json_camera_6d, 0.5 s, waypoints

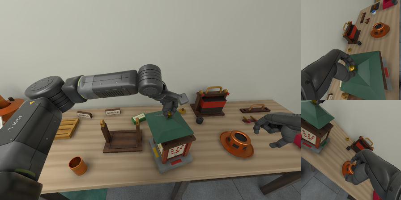R 411 135 410, 1 80 60, -23 -58 78, 25, tips 15 19 124, 15 75 125, 6 43 74, -10 40 66, -21 39 59. L 80 60 500, 0 80 60, -68 45 -59, 15, tips 15 -31 124, 24 -61 126, 6 -61 125, -10 -43 56, -22 -41 51. Base. Camera 660, 0 -80 -61
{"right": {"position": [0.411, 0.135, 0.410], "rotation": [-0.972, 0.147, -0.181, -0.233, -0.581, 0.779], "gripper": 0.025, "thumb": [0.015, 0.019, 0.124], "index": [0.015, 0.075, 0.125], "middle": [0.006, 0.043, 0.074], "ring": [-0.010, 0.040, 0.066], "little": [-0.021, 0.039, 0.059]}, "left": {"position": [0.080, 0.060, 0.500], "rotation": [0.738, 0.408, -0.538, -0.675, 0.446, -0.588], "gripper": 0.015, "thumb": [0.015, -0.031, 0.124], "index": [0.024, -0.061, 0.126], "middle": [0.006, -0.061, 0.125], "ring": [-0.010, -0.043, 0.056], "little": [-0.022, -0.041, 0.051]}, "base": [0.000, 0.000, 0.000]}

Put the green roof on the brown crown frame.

{"right": {"position": [0.411, 0.135, 0.410], "rotation": [-0.972, 0.147, -0.181, -0.233, -0.581, 0.780], "gripper": 0.025, "thumb": [0.015, 0.019, 0.124], "index": [0.015, 0.075, 0.125], "middle": [0.006, 0.044, 0.074], "ring": [-0.010, 0.040, 0.066], "little": [-0.021, 0.040, 0.059]}, "left": {"position": [0.108, 0.076, 0.506], "rotation": [0.745, 0.402, -0.533, -0.667, 0.455, -0.590], "gripper": 0.000, "thumb": [0.018, -0.054, 0.115], "index": [0.022, -0.048, 0.121], "middle": [0.006, -0.052, 0.120], "ring": [-0.010, -0.043, 0.056], "little": [-0.021, -0.041, 0.051]}, "base": [0.000, 0.000, 0.000]}
